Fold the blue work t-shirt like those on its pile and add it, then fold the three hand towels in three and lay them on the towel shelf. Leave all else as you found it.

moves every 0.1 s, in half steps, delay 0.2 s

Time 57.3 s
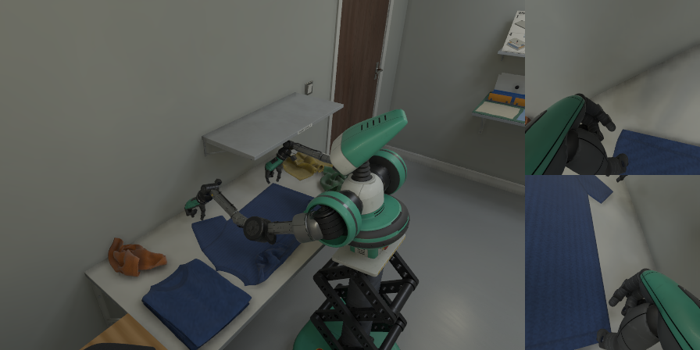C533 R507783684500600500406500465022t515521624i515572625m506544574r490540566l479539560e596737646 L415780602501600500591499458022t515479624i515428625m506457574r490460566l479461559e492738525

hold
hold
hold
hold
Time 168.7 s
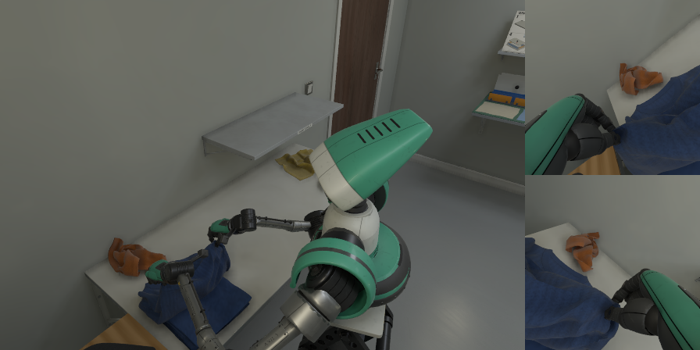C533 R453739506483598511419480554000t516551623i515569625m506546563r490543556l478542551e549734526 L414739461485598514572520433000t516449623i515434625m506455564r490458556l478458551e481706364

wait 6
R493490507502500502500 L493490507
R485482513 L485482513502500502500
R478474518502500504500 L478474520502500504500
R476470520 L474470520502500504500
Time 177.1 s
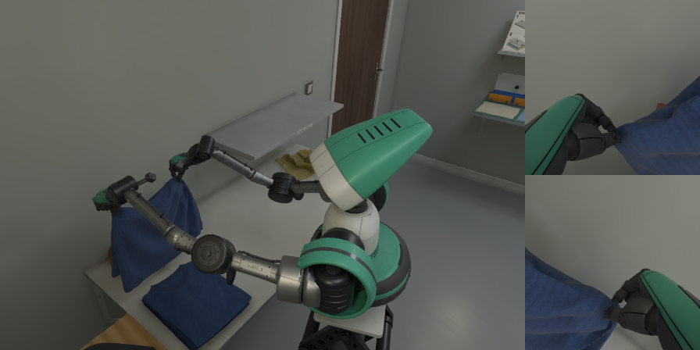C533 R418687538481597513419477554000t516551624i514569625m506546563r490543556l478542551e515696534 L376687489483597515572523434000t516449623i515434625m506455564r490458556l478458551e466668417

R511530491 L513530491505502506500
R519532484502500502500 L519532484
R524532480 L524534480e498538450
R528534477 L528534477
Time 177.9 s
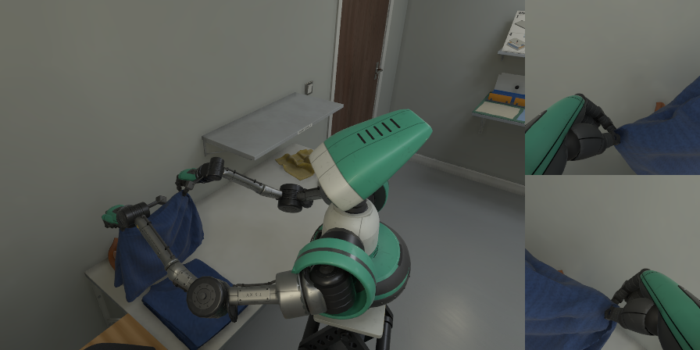C533 R423701533475595517421469553000t516551623i514569625m506546563r490543556l478542551e523709535 L381701484477595521570531435000t516449623i515434625m506455564r490458556l478458551e465686399

R532538473498500496500 L532538473
R534538473e524522502 L532538473498500498500
R534538473 L532538471498500498500
R534538473498500498500 L534538473
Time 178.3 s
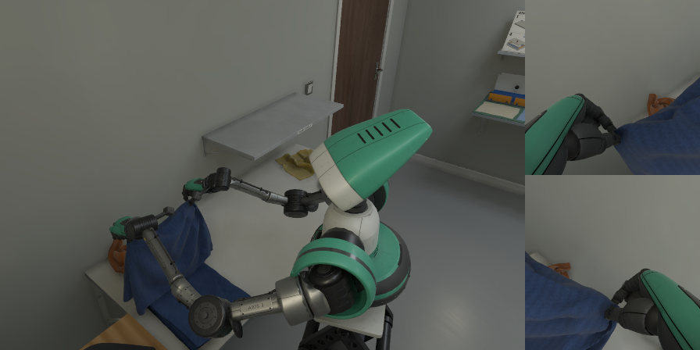C533 R429709528476596516421471553000t516551623i514569625m506546563r490543556l478542551e528715535 L387709479479596520570529435000t516449623i515434625m506455564r490458556l478458551e467693391

R534540471498500496500 L536540473498500496500
R534540471 L536540473
R534542473498500496500 L534542471498502496500
R536542473 L534542471498502496500
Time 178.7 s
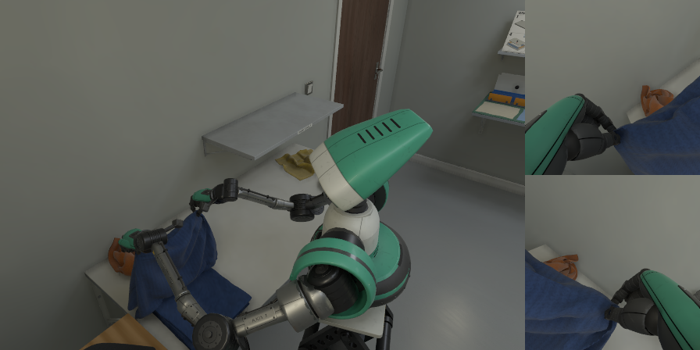C533 R437717522477596515420473554000t516551623i514569625m506546563r490543556l478542551e534720535 L394717473480596519571527435000t516449623i515434625m506455564r490458556l478458551e470698382

R534542471498500496500 L534542471498500496500
R534542471498500496500 L536542473496500496500
R534542473498500496500 L536542473496500496500
R534542473498500496500 L534542473498500496500
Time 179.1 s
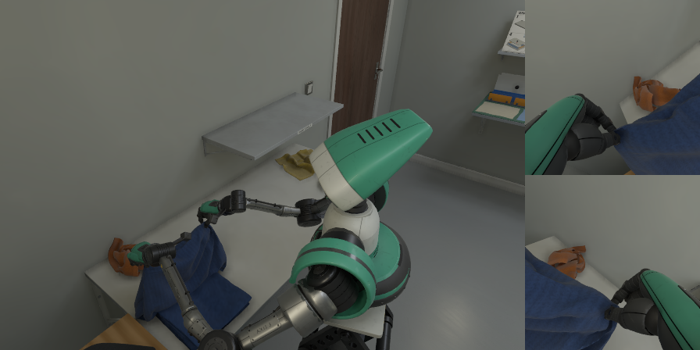C533 R444726516479597514420475554000t516551624i514569625m506546563r490543556l478542551e540725533 L401726467482597517571525434000t516449623i515434625m506455564r490458556l478458551e474702374

R534542473498500496500e526514498 L532542473498500496500
R532542473498500496500e526512498 L532542473498500496500
R532542475498500496500e526512496 L532542473496500496500
R532540473498500496500 L532540473496500496500
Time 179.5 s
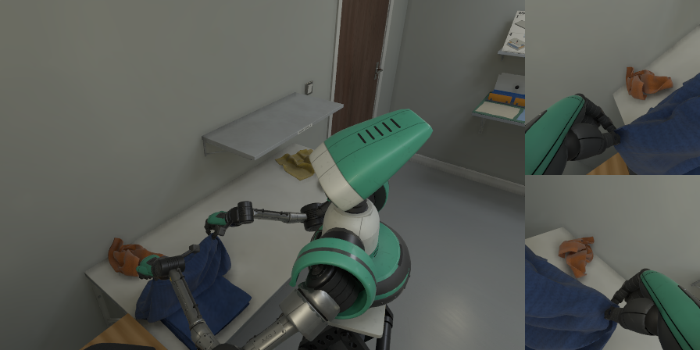C533 R451735510482598512419478554000t516551624i514569625m506546563r490543556l478542551e546729532 L408735461484598515572522434000t516449623i515434625m506455564r490458556l478458551e479705367

R530538475498500496500 L532540475498500496500
R530538475498500496500 L530538475498500496500e518498472
R528536475498500496500 L528538475496500496500
R528536477498500496500 L528536477
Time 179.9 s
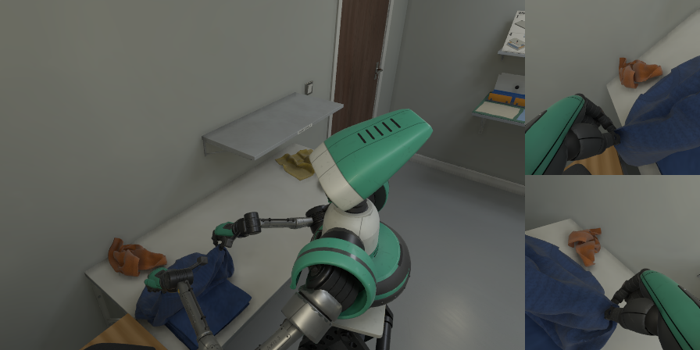C533 R457744505484598510418481555000t516551624i514569625m506546563r490543556l478542551e552732531 L415744456486598513572519433000t516449623i515434625m506455564r490458556l478458551e483707361

R526536478498500496500 L528536479498500496500
R526534480498500496500 L526532480498500496500
R524532480 L522530480498500496500
R522530482500500496500 L522530482498500496500
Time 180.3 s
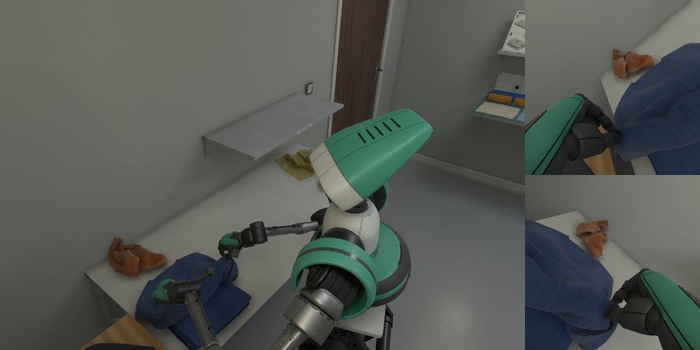C533 R463752500487599509418484555000t516551624i514569625m506546563r490543556l478542551e557734529 L421751451488599511573516433000t516449623i515434625m506455564r490458556l478458551e487706355

R521528484498500496500 L520530482496500496500
R519526484 L521528484
R517524486498500498500 L517522486498500498500
R517522486 L517520486
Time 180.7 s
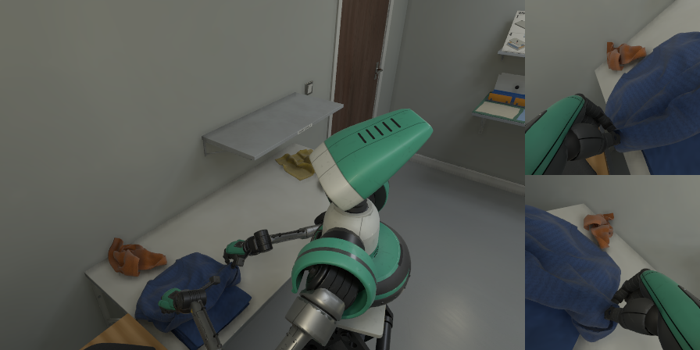C533 R468759495490599507418487555000t516551624i514569625m506546563r490543556l478542551e562736528 L426759446491599508573512433000t516449623i515434625m506455564r490458556l478458551e490707352

R515520487500500498500 L515518489498500498500
R513516489500500498500 L513516491
L505510493
hold
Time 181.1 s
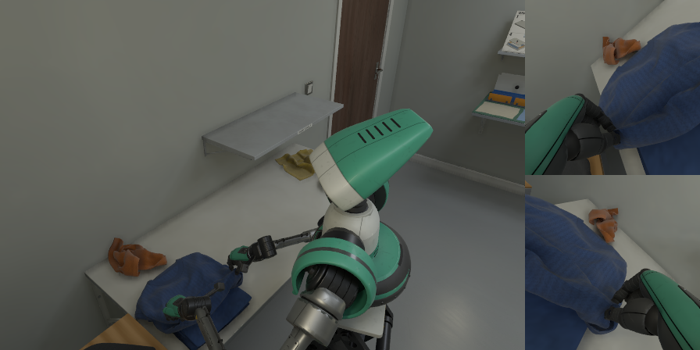C533 R472763493491599506417489555000t516551624i515569625m506546563r490543556l478542551e564737527 L430763444492599507573511433000t516449623i515434625m506455564r490458556l478458551e492707350

hold
hold
R500500500
hold
R502502500 L502500500
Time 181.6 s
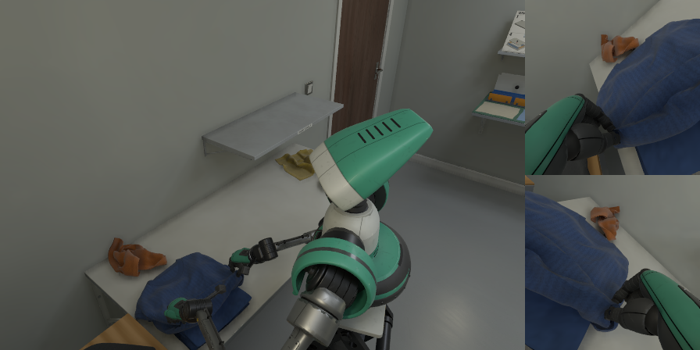C533 R472764492491599506417489555000t516551624i515569625m506546563r490543556l478542551e564737527 L430764443492599507573510433000t516449623i515434625m506455564r490458556l478458551e493707350

R508506495498500498500e500500504 L508506495
R513512491e504500502 L513514491500500498500
R517518486500500498500e508502497 L517520486498500496500
R519524482500500498500 L521524484
R520530482498500496500 L520528482498500498500
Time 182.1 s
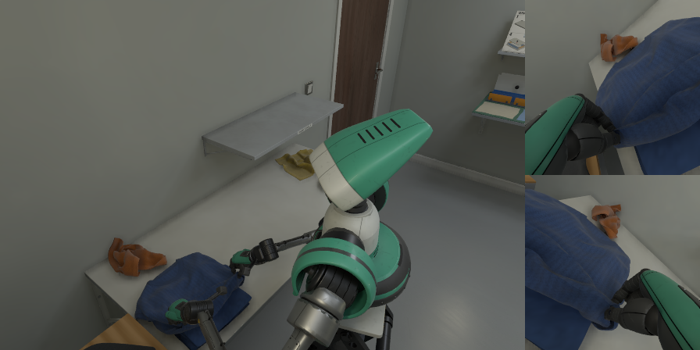C533 R474766491492600505417490556000t516551624i515569625m506546563r490543556l478542551e565737527 L431765442492599507573510433000t516449623i515434625m506455564r490458556l478458551e493707349

R521532484 L521532484498500496500
R517532484498500496500 L519532486
R515530489 L515532487498500498500
R513526491498500498500 L511528489498500498500
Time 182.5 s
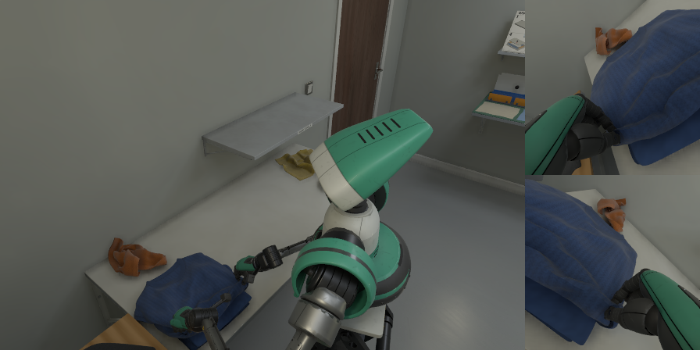C533 R478771488494600504417492556000t516551624i515569625m506546563r490543556l478542551e568738525 L435771439495600505573507432000t516449623i515434625m506455564r490458556l478458551e496707347

R509522493 L509520493498500498500
L506510497
R502504498500500498500 L502504498
hold
